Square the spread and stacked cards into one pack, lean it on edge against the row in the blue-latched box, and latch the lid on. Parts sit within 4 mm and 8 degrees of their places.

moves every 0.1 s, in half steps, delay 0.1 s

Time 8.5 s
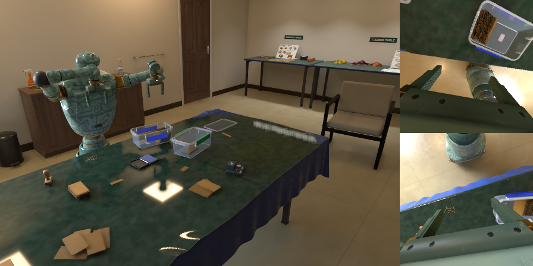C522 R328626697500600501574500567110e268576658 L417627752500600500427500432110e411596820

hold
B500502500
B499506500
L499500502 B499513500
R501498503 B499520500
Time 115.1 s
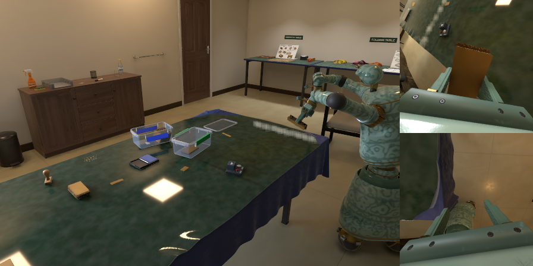C522 R720656770500600500547500588080e782614804 L649652660439572467526557577064e680600607

B503490506
B502490506
B502491505
B502492505
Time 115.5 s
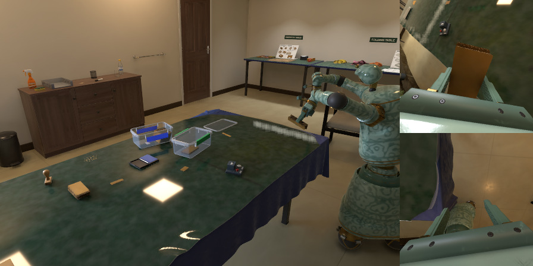C522 R720656772500600500545500589080e781614809 L651652662440572466525557578064e682600609

B502493504
B502493504
B501495503
B501496502
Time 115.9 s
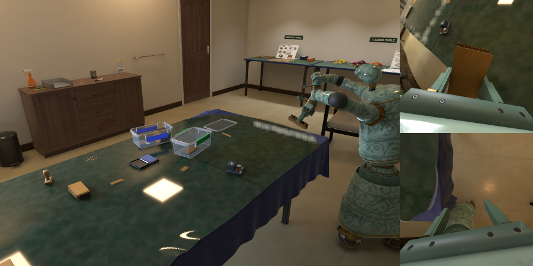C522 R719656774500600500544500590080e780614811 L652652663440572465524557578064e684600610

hold
B500499501
B500499501
B501498502
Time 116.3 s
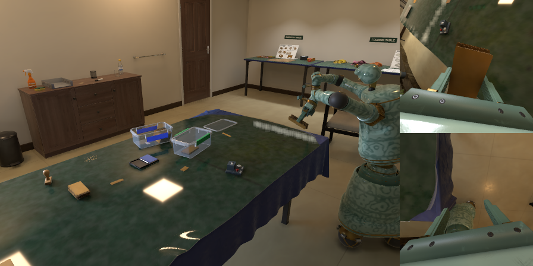C522 R719656774500600500544500590080e780614812 L652652663440572465524557578064e684600611

B501496502
B501495503
B502494504
B502492505
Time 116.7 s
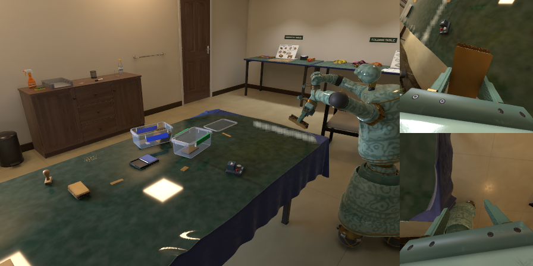C522 R719656776500600500543500590080e780614813 L653652664440572465523557578064e685600612

B502491505
B502491505
B503490506
B503490506
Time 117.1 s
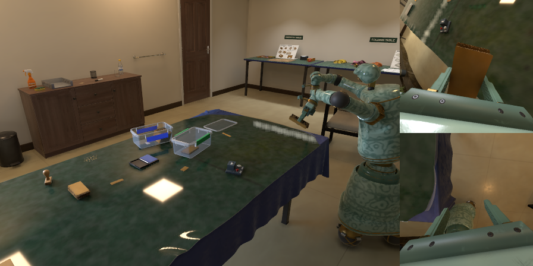C522 R719656778500600500542500591080e779614816 L654652665441572464522557579064e687600613

B503490506
B503490506
B502490506
B502490506
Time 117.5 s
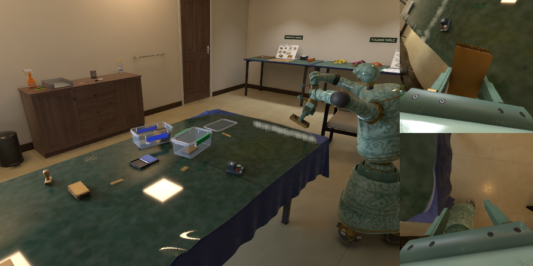C522 R718656780500600500540500592080e777614820 L655652666441572463521557579064e689600615

B502491506
B502492505
B502493504
B502494503
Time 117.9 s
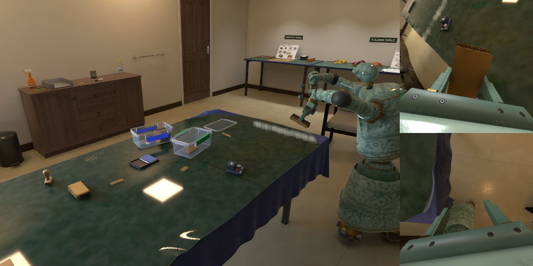C522 R717656783500600500538500592080e776614823 L656652667442572462519557580064e691600617

B501495503
hold
B501499501
B501499500
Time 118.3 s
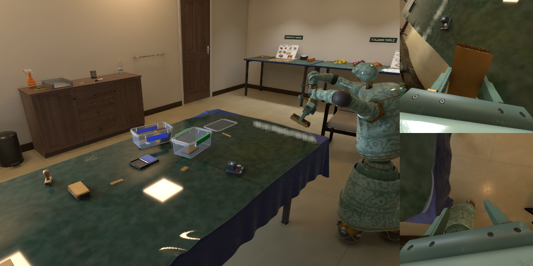C522 R717656784500600500538500593080e775614825 L657652668442572462519557580064e692600618

B500498501
B500497502
B501496503
B502495503
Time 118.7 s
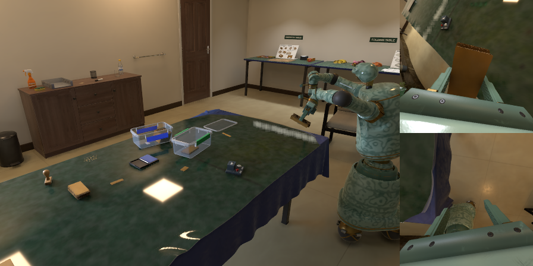C522 R717656784500600500537500593080e775614825 L657651668442572461518557580064e693600619

B502493504
B502492505
B502491505
B502491505
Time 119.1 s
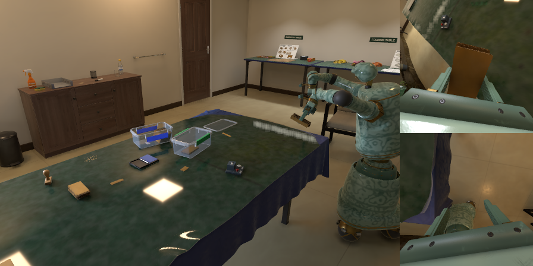C522 R716656786500600500536500593080e774614828 L658652669443572461517557580064e694600620

B503490506
B503490506
B503490506
B502490506
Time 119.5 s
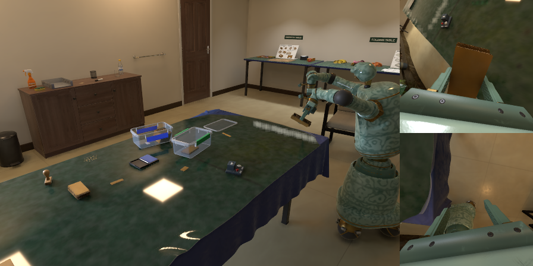C522 R715656789500600500535500594080e772614831 L659652671444572460516557580064e696600622

B502490506
B502491506
B502492505
B502492505
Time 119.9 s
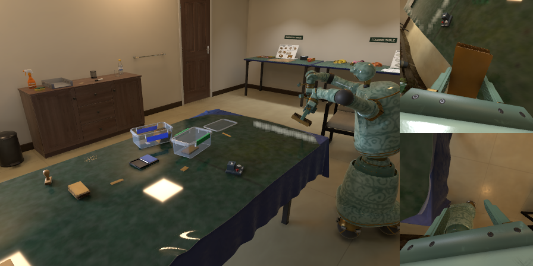C522 R715656791500600500533500594080e771614834 L660652672444572459515557580064e698600624

B502493504
B502495503
B501497502
B500498501
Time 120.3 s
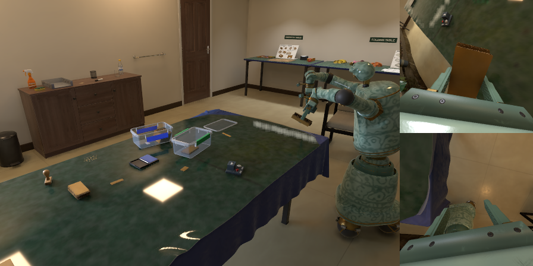C522 R714656792500600500532500595080e770614837 L661652673445572458514557581064e699600626

hold
B501499501
B501497502
B501496502
